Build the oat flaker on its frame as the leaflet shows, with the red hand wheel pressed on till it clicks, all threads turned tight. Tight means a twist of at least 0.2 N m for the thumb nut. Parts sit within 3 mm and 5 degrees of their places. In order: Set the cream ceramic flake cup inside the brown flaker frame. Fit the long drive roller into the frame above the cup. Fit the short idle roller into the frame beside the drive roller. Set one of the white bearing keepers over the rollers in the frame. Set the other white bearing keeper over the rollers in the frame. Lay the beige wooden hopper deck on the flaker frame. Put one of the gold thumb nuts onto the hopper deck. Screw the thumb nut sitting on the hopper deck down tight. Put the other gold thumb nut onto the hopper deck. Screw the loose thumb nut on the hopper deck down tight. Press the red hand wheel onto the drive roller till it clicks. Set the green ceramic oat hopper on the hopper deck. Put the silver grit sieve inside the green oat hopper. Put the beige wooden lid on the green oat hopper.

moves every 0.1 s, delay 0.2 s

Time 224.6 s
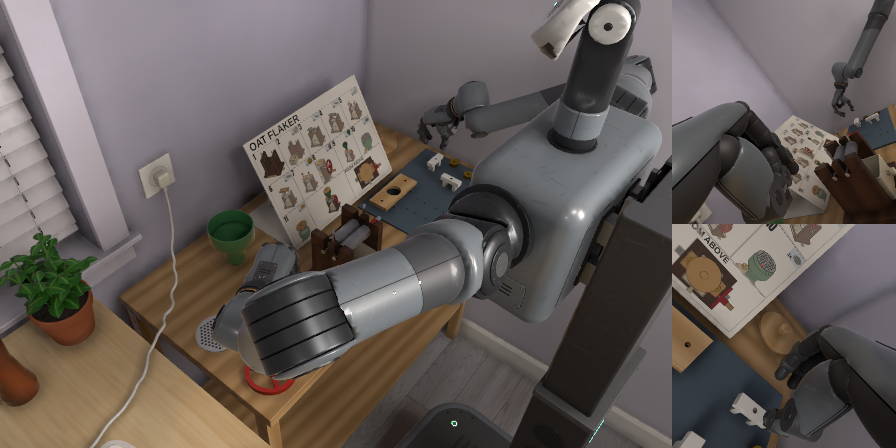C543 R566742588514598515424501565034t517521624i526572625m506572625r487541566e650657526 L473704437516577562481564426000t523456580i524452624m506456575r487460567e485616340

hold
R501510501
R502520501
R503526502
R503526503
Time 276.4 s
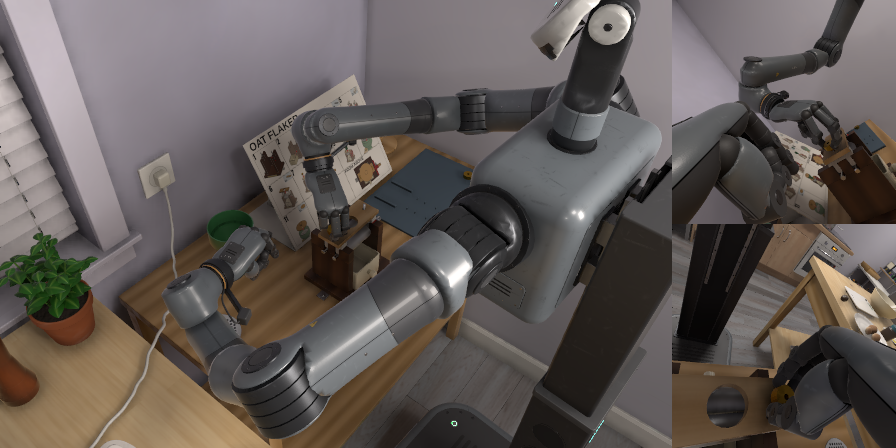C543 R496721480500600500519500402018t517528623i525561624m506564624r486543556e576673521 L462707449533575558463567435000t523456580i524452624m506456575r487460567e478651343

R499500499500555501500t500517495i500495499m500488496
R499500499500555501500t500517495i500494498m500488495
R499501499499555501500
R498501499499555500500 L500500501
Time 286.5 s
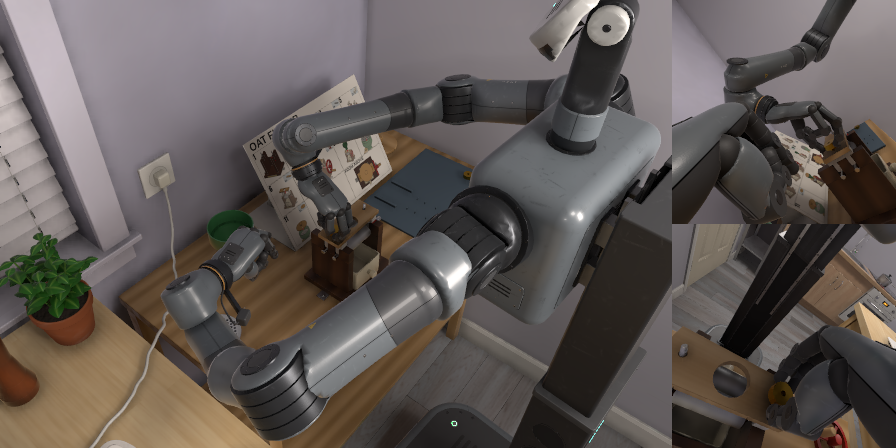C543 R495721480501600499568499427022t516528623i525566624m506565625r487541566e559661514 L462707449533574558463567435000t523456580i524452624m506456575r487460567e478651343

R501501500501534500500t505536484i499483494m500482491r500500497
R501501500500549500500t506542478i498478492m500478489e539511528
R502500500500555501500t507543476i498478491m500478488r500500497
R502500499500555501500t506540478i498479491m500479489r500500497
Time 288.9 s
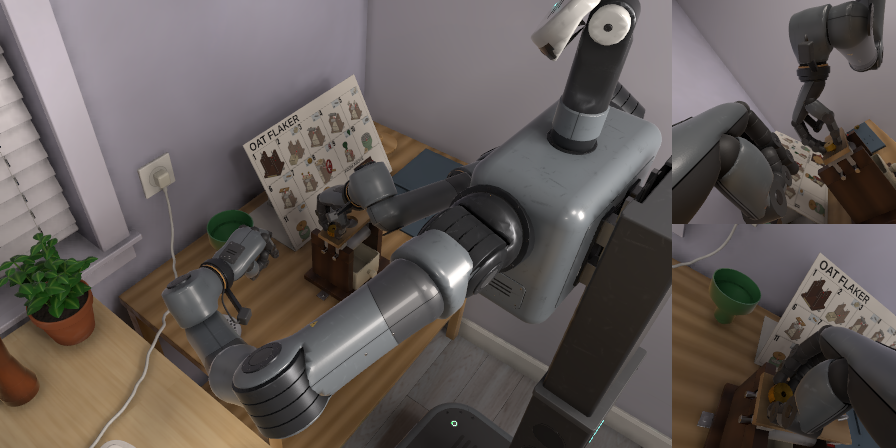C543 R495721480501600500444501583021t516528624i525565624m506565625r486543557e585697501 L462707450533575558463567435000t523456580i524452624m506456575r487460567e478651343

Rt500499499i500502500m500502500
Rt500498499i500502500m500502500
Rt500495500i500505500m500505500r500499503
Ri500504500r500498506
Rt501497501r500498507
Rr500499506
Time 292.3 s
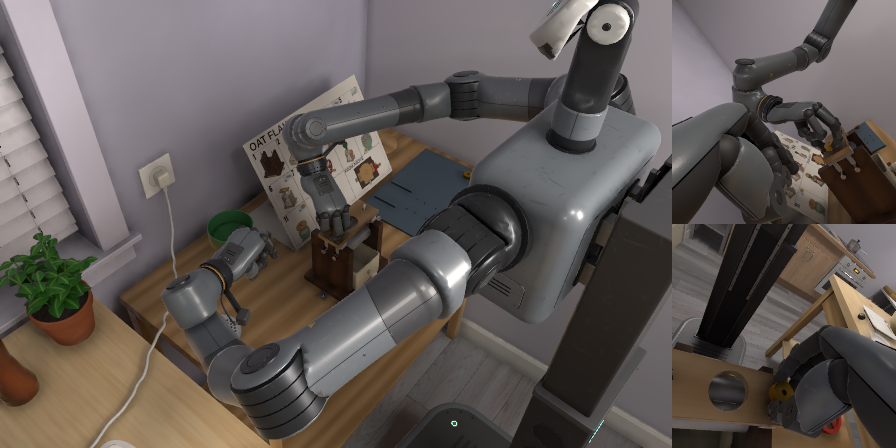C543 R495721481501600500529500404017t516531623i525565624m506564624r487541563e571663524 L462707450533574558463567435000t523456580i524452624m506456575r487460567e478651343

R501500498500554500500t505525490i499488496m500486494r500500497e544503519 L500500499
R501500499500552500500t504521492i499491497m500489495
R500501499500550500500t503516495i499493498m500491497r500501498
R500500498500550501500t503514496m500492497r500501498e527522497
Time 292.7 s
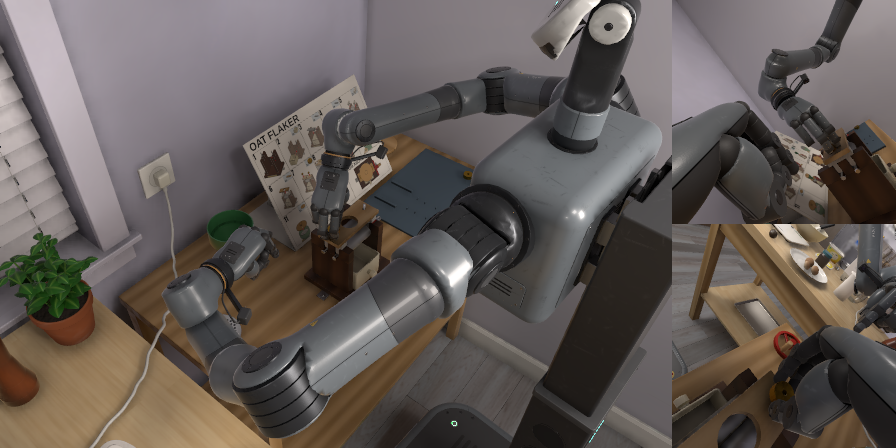C543 R495721481501600501450501413017t516531623i525565624m506565624r487541559e590665532 L462707450533575558463567435000t523456580i524452624m506456575r487460567e478651343

R500500498500550501500t503517495i499492498m500490497
R500500498500552501500t503520494i499491498m500489496r500501499
R499500498500553501500t504523492i499489497m500487495
R499501499501555501500
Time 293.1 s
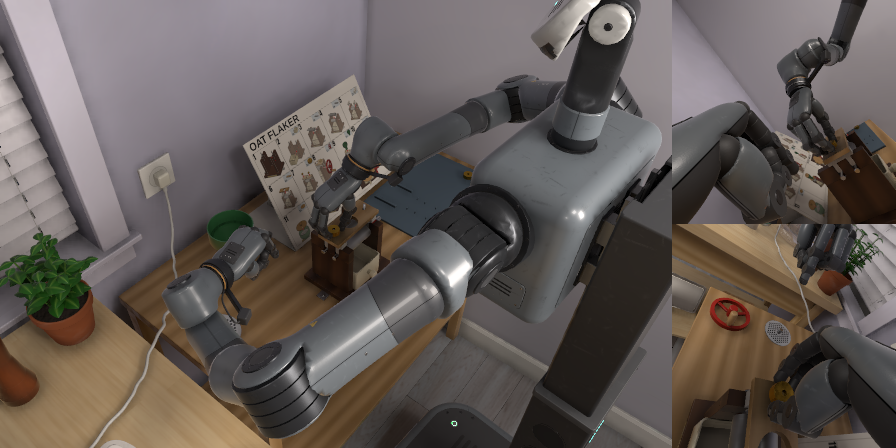C543 R495721480502600500404502471018t517531623i525566624m506565624r487542557e598677528 L462707450533575558463567435000t523456580i524452624m506456575r487460567e478651343

R499500499501555500500t503521492i499490497m500489495
R498500499501555500500t503520493i499491497m500490496
R498500500501555500500t503519493e466521458
R499500500501539500500t503520493i499492498
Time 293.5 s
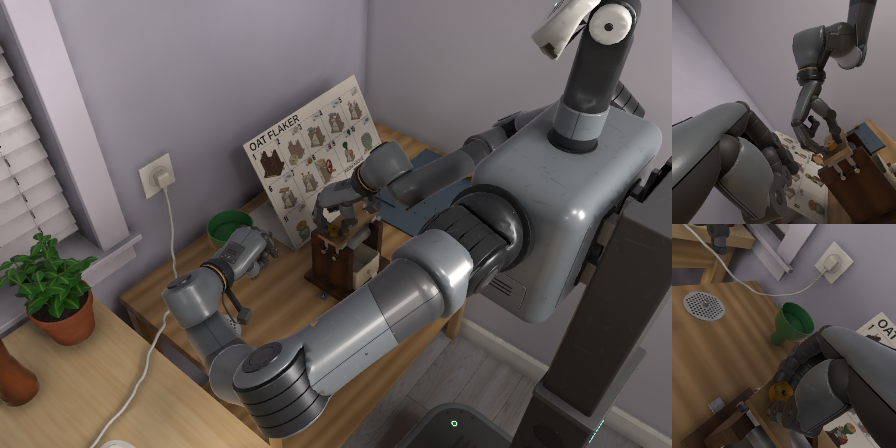C543 R495721480501600499413501550018t517531623i525565624m506564624r486542557e591691513 L462707450533575558463567435000t523456580i524452624m506456575r487460567e478651343

R499500500501517499500t503522493m500490496
Rt504522492i499491497m500489495
R500500500
Rt503519493i499492497m500491496
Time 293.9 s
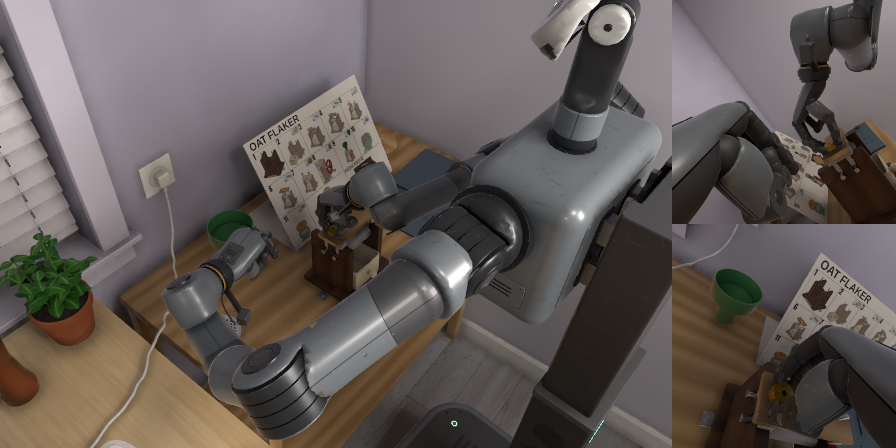C543 R495721480501600499444501583018t516530623i525565624m506564624r486542557e584695505 L462707449533575558463567435000t523456580i524452624m506456575r487460567e478651343

Rt501509498i500496499m500496499
Rt499500500i500500501m500501500
Rt500499500i500501500m500501500
Rt500499500i500502500m500501500
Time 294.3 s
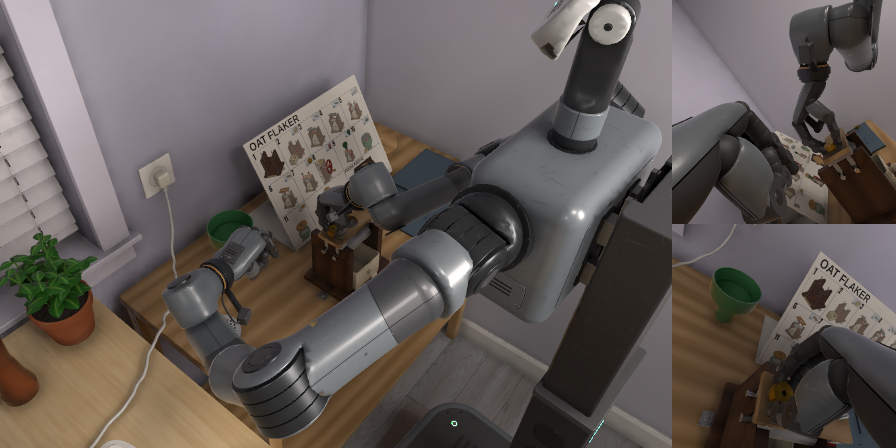C543 R495721480501600500444501583020t516529623i525566624m506565624r486542557e584695505 L462707449533575558463567435000t523456580i524452624m506456575r487460567e478651343

Rt500498500i500502500m500502500
Rt500497500i500504500m500504500
Rt500496500i500502500m500504500
Rr500499502
Rr500499505
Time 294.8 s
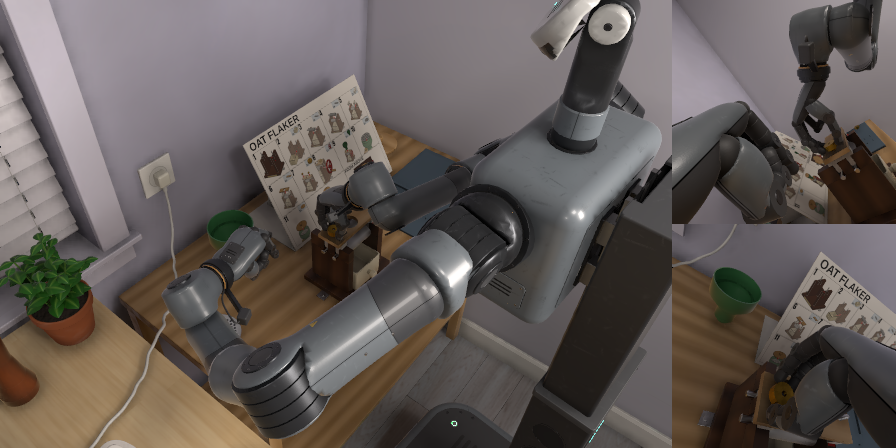C543 R495721480501600500444501583026t516526623i526569624m506569624r486542557e584695504 L462707449533575558463567435000t523456580i524452624m506456575r487460567e478651343

Ri500501500r500498506
Rr500499506
Rr500499505
R500500501500484500500
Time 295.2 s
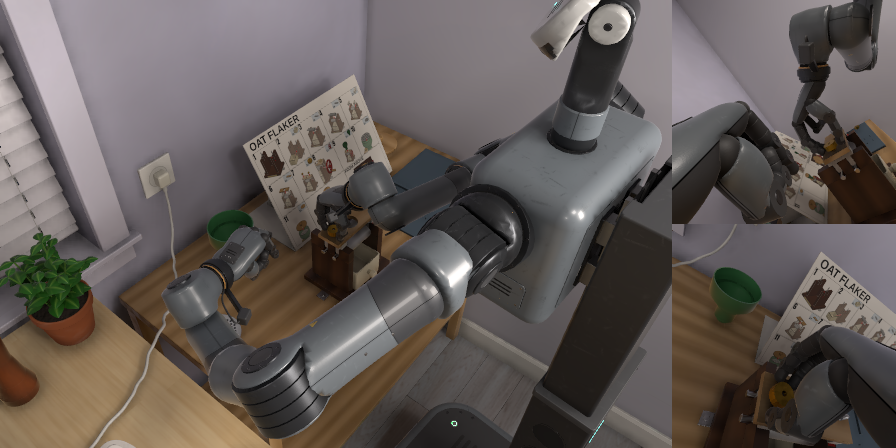C543 R495721480501600500444501583030t516524623i526570624m506570625r487541562e584695504 L462707450533575558463567435000t523456580i524452624m506456575r487460567e478651343

R500500501500462500500r500500502
R501499501500449500500e529478541
R502499501500445500500
R502499501499444500500 L501500501
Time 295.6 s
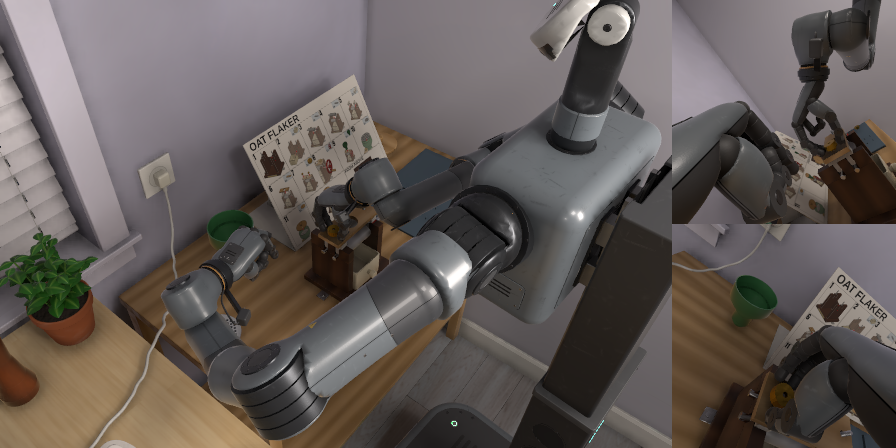C543 R494722480502600500418501557030t516524623i526570624m506570625r487540566e592690515 L462707449533574558463567435000t523456580i524452624m506456575r487460567e478651343

R501499500499444500500
R500499500499447500500
R500499501499449500500 L499500499
R500499501499450500500
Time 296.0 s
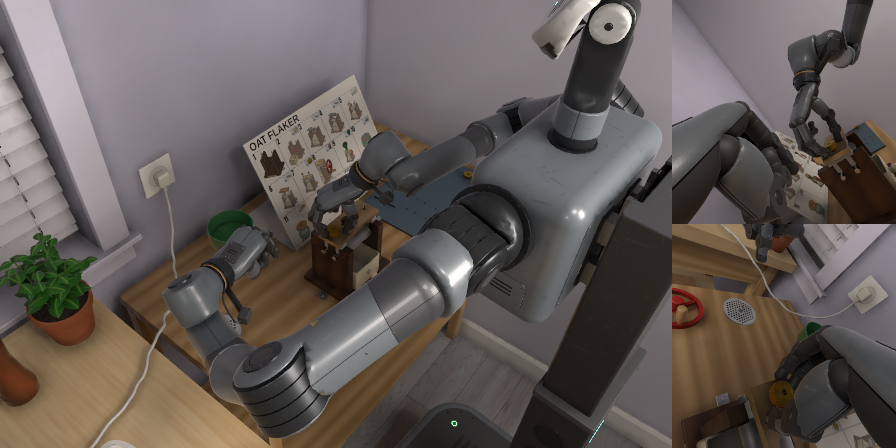C543 R495722480502600501402502478030t516524623i526570624m506570625r487540566e597675529 L462707450533575558463567435000t523456580i524452624m506456575r487460567e478651343

R500499501499450500500
R499498501499449500500
R499498500498447500500
R499498500498445499500
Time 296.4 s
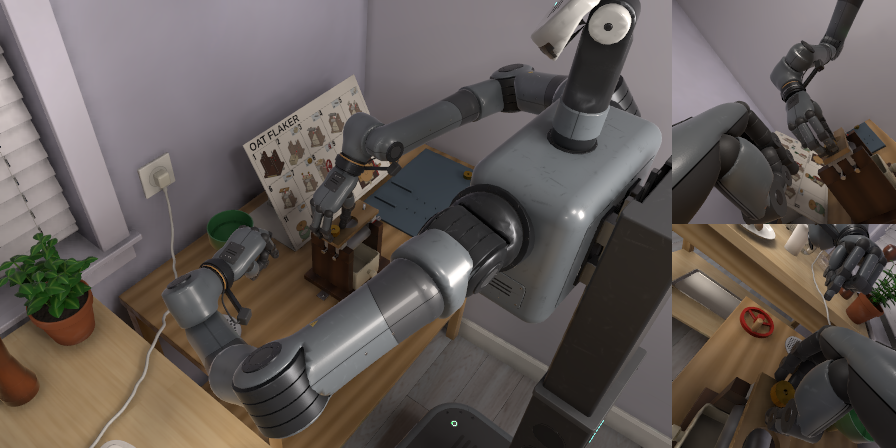C543 R495722481501600502443502418030t516524623i526571624m506570625r487540566e587663532 L462707450533575558463567435000t523456580i524452624m506456575r487460567e478651343

R499498500499445499500
R499499499500445500500t501504500i500497500m500496500
R499499499500444500500i500496500m500495500
R499499499500453499500t500504500m500495500
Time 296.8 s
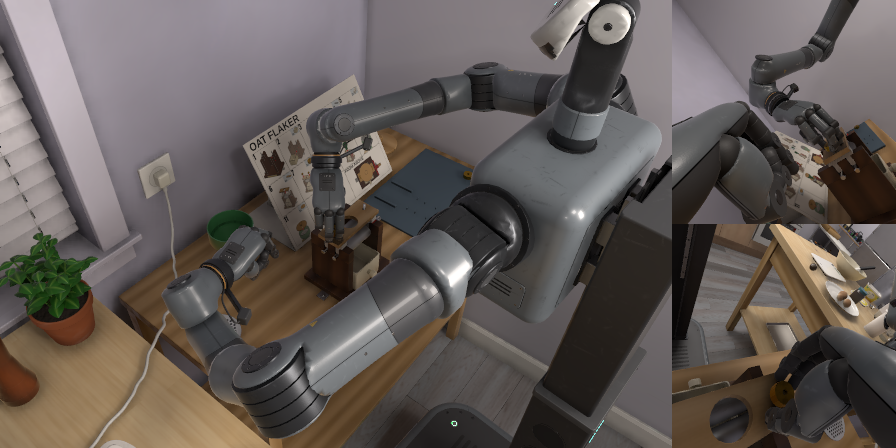C543 R495721481500600500521500402030t516524623i526570624m506570625r487540566e569660523 L462707450533575558463567435000t523456580i524452624m506456575r487460567e478651343

R500499500500475499500t500503500i500496500m500499500
Ri500499500m500498499 L501499501
Rt502523492i499489497m500488495r500500498
R501500501500508500500t505540480i498479492m500479490r500500497
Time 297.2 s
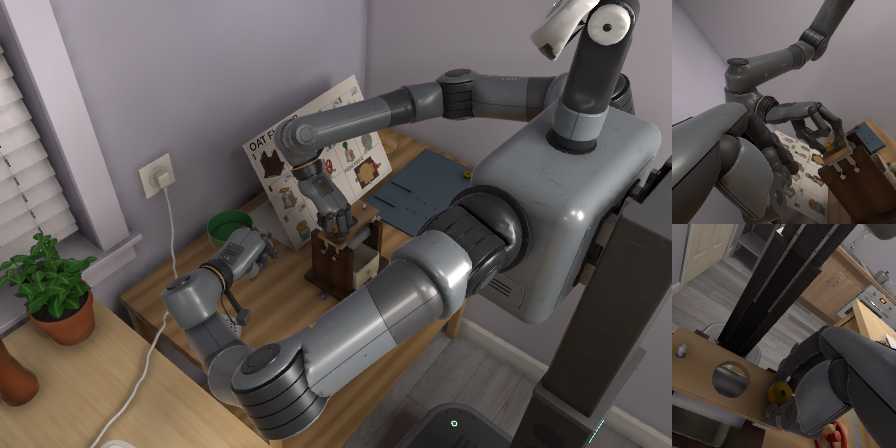C543 R494721480500600499568499426022t517528623i525567625m506566625r487540566e559659515 L462707449533574558463567435000t523456580i524452624m506456575r487460567e478651343

R501500500501529500500t507544475i498477490m500477488e520503518
R502500499501547500500t507542478i498477491m500477489r500500497
R502499499500554500500t507539480i498479492m500478490r500500497
R502499499499555500500t507536483i498481494m500481492r500500497e546506527
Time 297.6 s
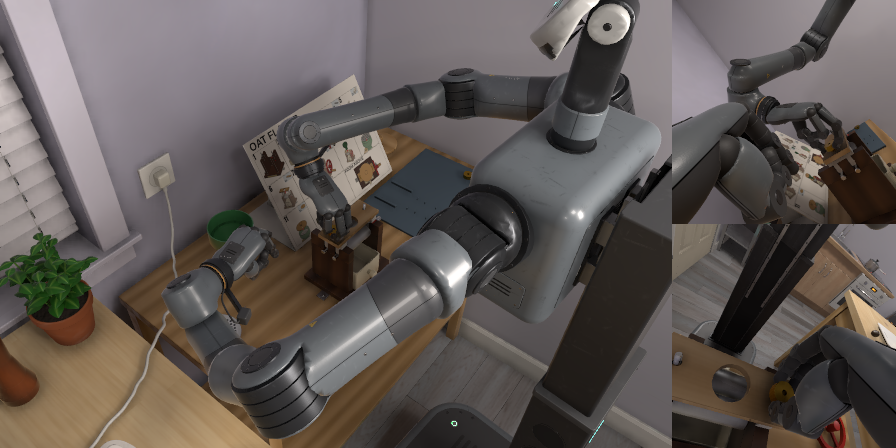C543 R495721481500600500544500410017t515532622i525565624m506565624r487540564e567660522 L462707450533574558463567435000t523456580i524452624m506456575r487460567e478651343

R500500499500555501500t507530487i499485495m500484493r500500497 L500500499
R500500499500554501500t507523492i499489497m500487495
R501501499500552500500t505516495i499492498m500491497r500501497e539514509
R500501499500550500500t503510497i500495499m500494498e533525500
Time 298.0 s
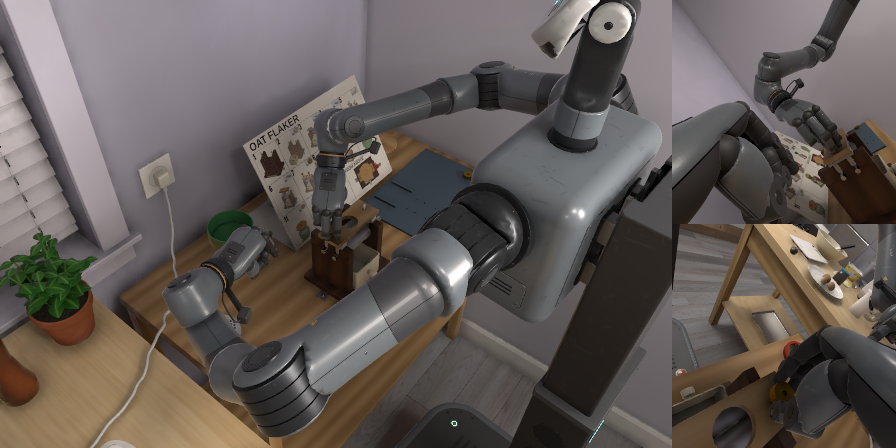C543 R495721481501600501464501407017t516531623i525565624m506564624r487540560e586662532 L462707450533575558463567435000t523456580i524452624m506456575r487460567e478651343

R500500499500550500500t502507498i500496499m500495498r500501498
R500500498500550501500t502508498r500501499
R499501498500552501500t503513496i499493498m500492497r500502499
R499501499501554500500t503522493i499489497m500489496r500501500 L500500500
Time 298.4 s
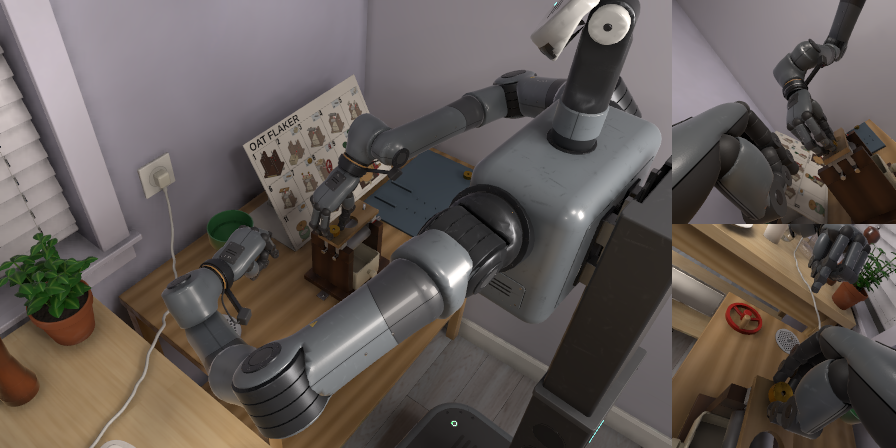C543 R495721480502600500410502457019t517529623i525566625m506565624r487541557e597674530 L462707450533575558463567435000t523456580i524452624m506456575r487460567e478651343

R499500499501555500500t504526491i499488496m500487495
R498500499501555500500t504527490i499487496
R498500500501556500500t504525491i499488496
R498500500501553499500t504524491i499489496m500488495
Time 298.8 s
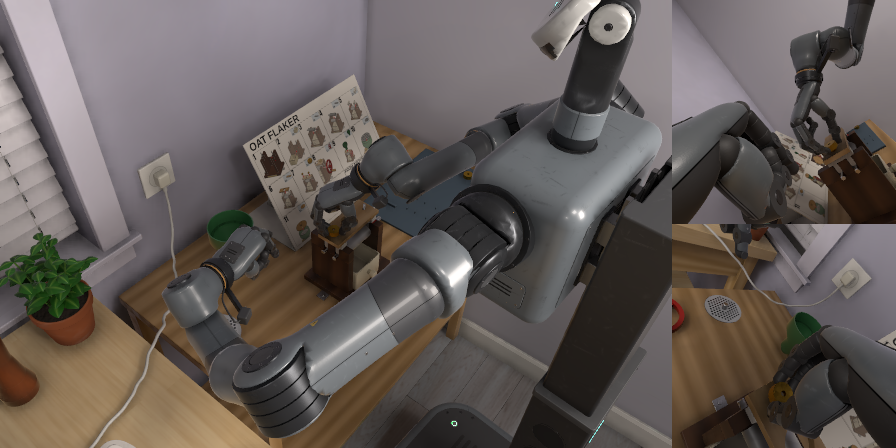C543 R495721480501600499406501535018t517530623i525565624m506564624r486543557e593689516 L462707450533575558463567435000t523456580i524452624m506456575r487460567e478651343

R499500500501535499500t504522492i499491497m500490496e476509472
Rt504520493i499492497m500491496
Rt504518494i499493498m500491497
R500500500501500499500
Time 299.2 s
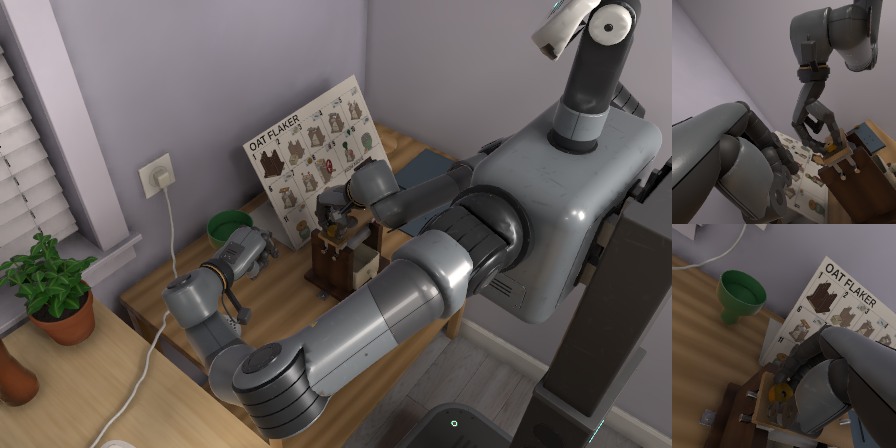C543 R495721480501600499444501583018t516530623i525564624m506564624r486543557e585694505 L462707449533575558463567435000t523456580i524452624m506456575r487460567e478651343

Rt503520494i499492498
Rt502516495i499493498m500493497
R499500500t501506499i500497499m500497499
Rt500499500i500501500m500500499
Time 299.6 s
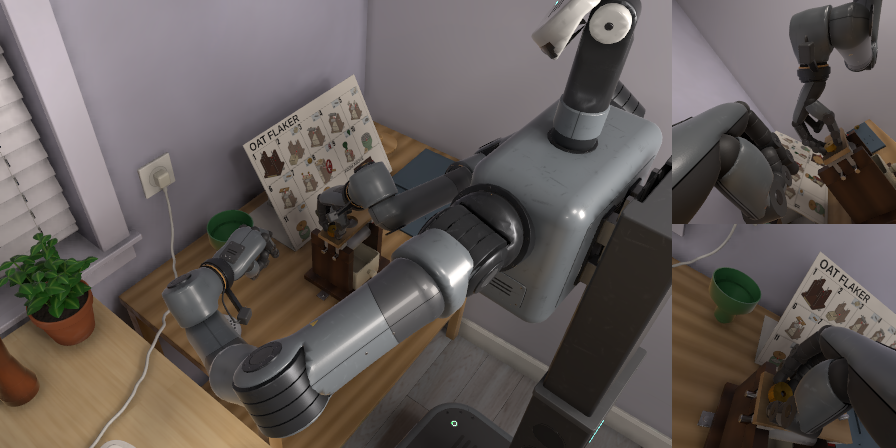C543 R495721480501600500444501583018t517530623i525565624m506564625r486543557e584694505 L462707450533575558463567435000t523456580i524452624m506456575r487460567e478651343

Rt500499500m500501500
Rt500499500i500502500m500502500
Rt501498500i500502500m500502500
Rt501497500i500504500m500504500
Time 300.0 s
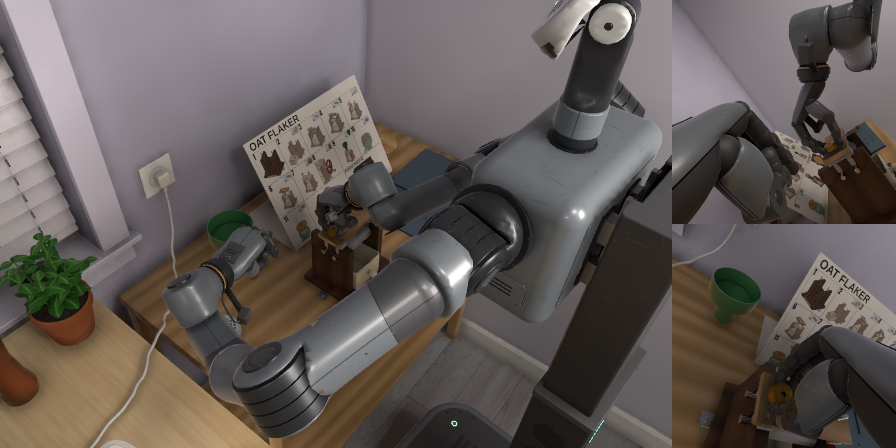C543 R494721480501600500444501583022t517527623i525566624m506566625r486543557e584694505 L462707450533575558463567435000t523456580i524452624m506456575r487460567e478651343

Rt501497500i500502500m500504500
Rt500498500r500499501
Rr500499505
Rt499499500i500501500r500499505
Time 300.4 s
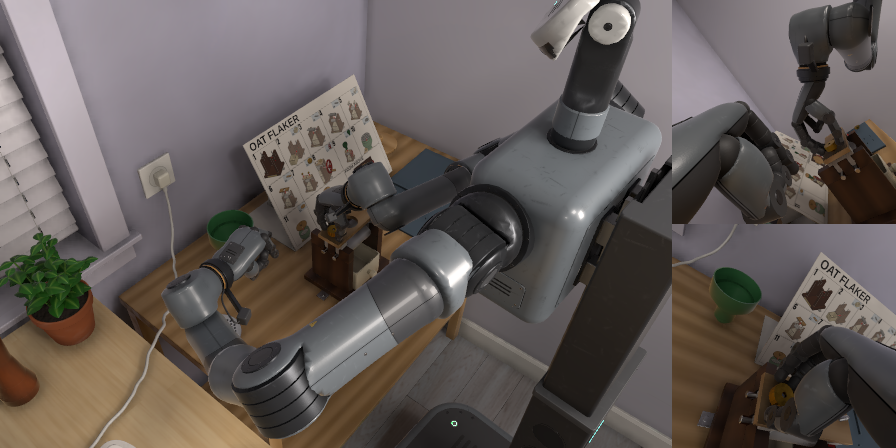C543 R494721480502600500444501583029t518524623i526569624m506570625r486542557e584694505 L462707450533575558463567435000t523456580i524452624m506456575r487460567e478651343

Rr500499506
R501500500500498500500r500499505
R501500501500480500500r500499504
R501500501500458500500
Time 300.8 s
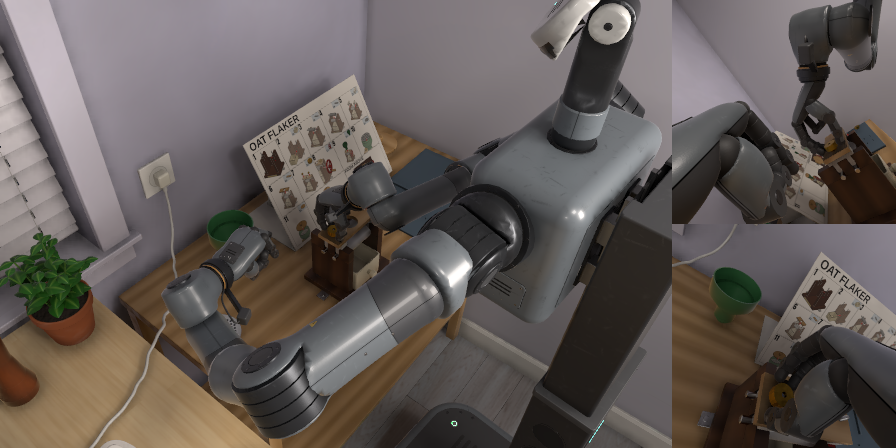C543 R494721480502600500443501582030t517523623i526570624m506570625r487541564e584694505 L462707450533575558463567435000t523456580i524452624m506456575r487460567e478651343

R502500501499447500500e531478541
R502499500499445500500
R501499500499445500500
R501499500499445500500
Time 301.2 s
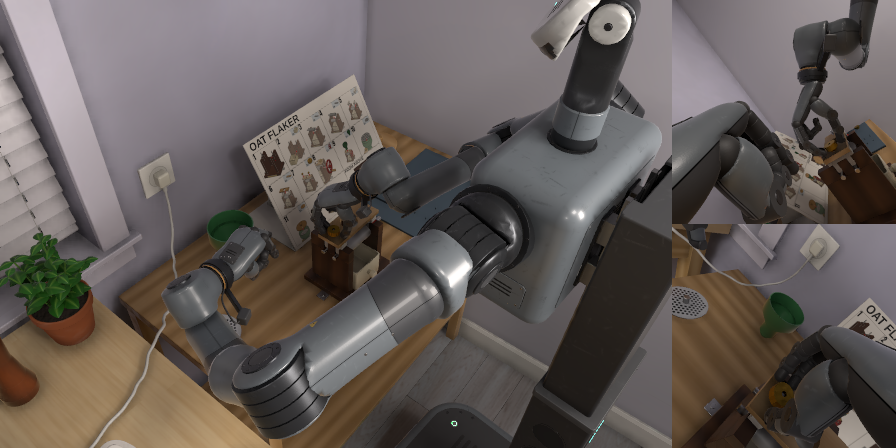C543 R495722480502600501403502526030t517523623i526570624m506570625r487540566e595686520 L462707450533575558463567435000t523456580i524452624m506456575r487460567e478651343

R500499500499447501500
R500499501499449501500
R500499502499450500500
R499499502499450499500
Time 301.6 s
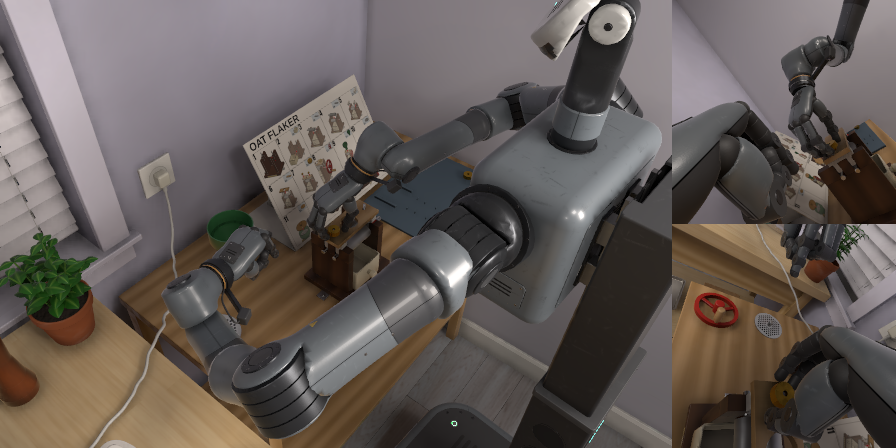C543 R495722480501600502414502449030t517523623i526570624m506570625r487540566e596670531 L462707450533575558463567435000t523456580i524452624m506456575r487460567e478651343

R499498500499449499500
R499498499498446500500
R499498499498445500500 L500500499
R499498499499444500500
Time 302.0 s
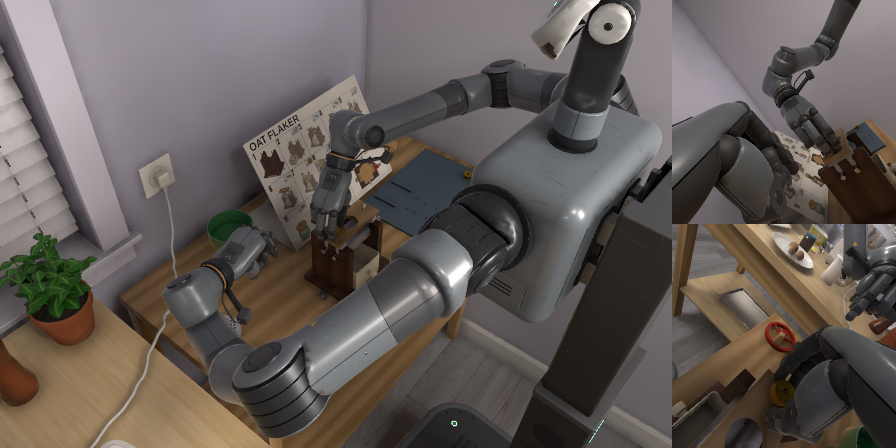C543 R495722481500600501474501404030t517523623i526570624m506570625r487540566e582662530 L462707450533575558463567435000t523456580i524452624m506456575r487460567e478651343

R499499499500444499500t500505500i500496500m500495500
R499499499500444499500
R500499499500457499500i500496500m500495500
R500499500500479499500t500503500i500496500m500499500
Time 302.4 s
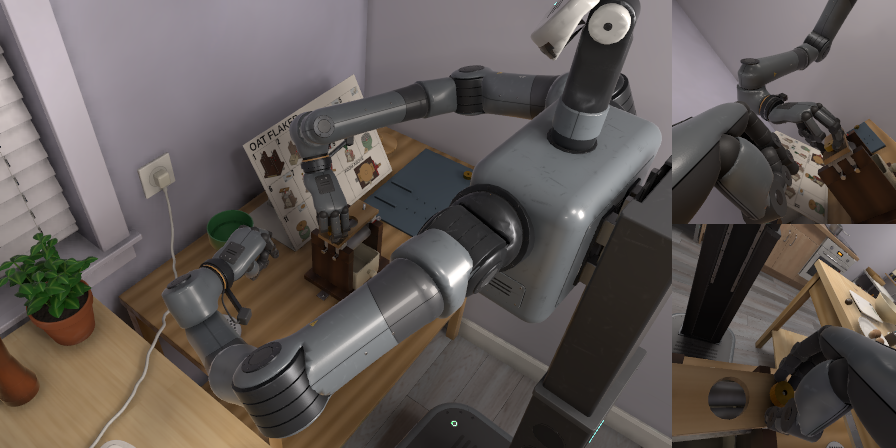C543 R495721481500600499553499415024t517527623i525567624m506567625r487540566e563659519 L462707450533575558463567435000t523456580i524452624m506456575r487460567e478651343

R501499501t501513496i500494498m500494497r500500499
Rt504532487i499484495m500484493r500500497 L502499502
R501500501500512500500t507544476i498477491m500477489
R501500500501534500500t507541478i498479492m500478489r500500497e525504522
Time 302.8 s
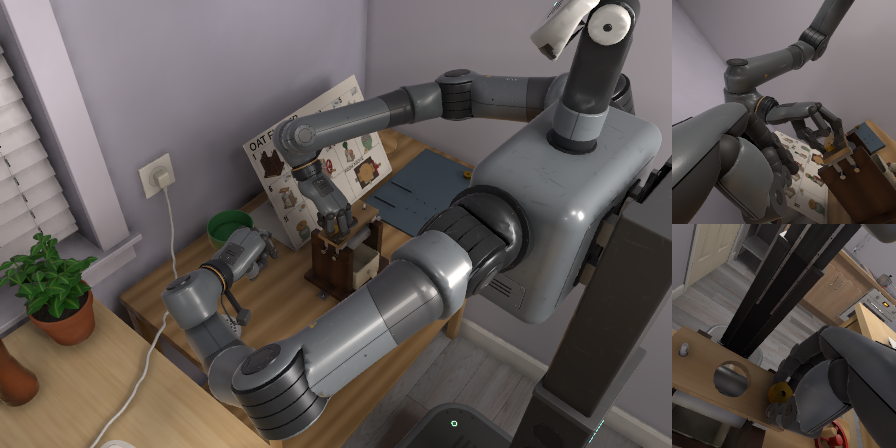C543 R495721481501600499568499427019t516530623i525565624m506565624r487540565e559659515 L462707449533575558463567435000t523456580i524452624m506456575r487460567e478651343

R502499500501550500500t506540480r500500497
R502499499500554501500t506534485i498481494m500482492
R502500499500555501500t505527489i499486496m500485494r500500497e548506527
R501500499500555501500t506522492i499490497m500489496 L500500499
